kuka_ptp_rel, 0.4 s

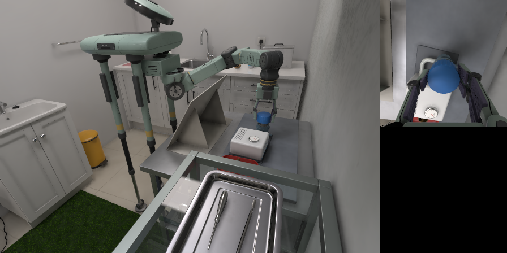R joints -38 113 85 91 66 95 -154, 740 -100 129, 0 0 -100, 99 16 0, 58. Torso joints 618. Base. Camera 816 -965 544, -41 78 -48, 90 43 -6

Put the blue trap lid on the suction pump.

PTP_REL {A1 -0.01, A2 -0.26, A3 0.27, A4 0.32, A5 0.23, A6 -0.36, A7 -0.16}
GRIP(48.5)
